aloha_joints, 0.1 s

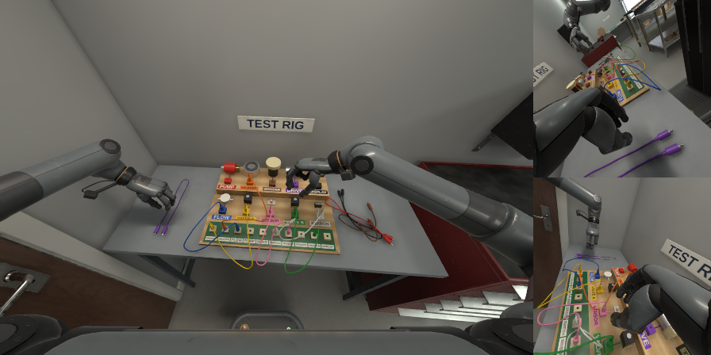R joints 29 68 -34 126 91 -52 4, 476 -96 193, -22 31 -93, 63 77 11, 27, tips 17 25 124, 25 68 125, 6 68 124, -13 40 67. L joints 34 82 -48 90 129 -73 -88, 474 372 96, -6 -6 -100, 2 100 -6, 18, tips 17 -29 123, 25 -64 124, 6 -64 125, -13 -40 66. Torso joints 750. Base. Head 0 49. Camera 128 0 642, 66 0 -75, 0 -100 0
[0.600, 1.439, -0.832, 1.571, 2.245, -1.268, -1.530, 0.19, 0.017, -0.029, 0.123, 0.025, -0.064, 0.124, 0.006, -0.064, 0.125, -0.013, -0.040, 0.066, 0.503, 1.189, -0.593, 2.200, 1.595, -0.901, 0.073, 0.28, 0.017, 0.025, 0.124, 0.025, 0.068, 0.125, 0.006, 0.068, 0.124, -0.013, 0.040, 0.067, 0.750, 0.000, 0.000, 0.000, 0.000, 0.849]

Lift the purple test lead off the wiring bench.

[0.515, 1.522, -0.822, 1.666, 2.241, -1.201, -1.616, 0.20, 0.016, -0.029, 0.123, 0.025, -0.064, 0.124, 0.006, -0.065, 0.125, -0.013, -0.040, 0.067, 0.660, 1.084, -0.614, 2.020, 1.671, -1.023, 0.046, 0.28, 0.017, 0.024, 0.124, 0.026, 0.068, 0.125, 0.006, 0.069, 0.124, -0.013, 0.040, 0.067, 0.750, 0.000, 0.000, 0.000, 0.000, 0.848]
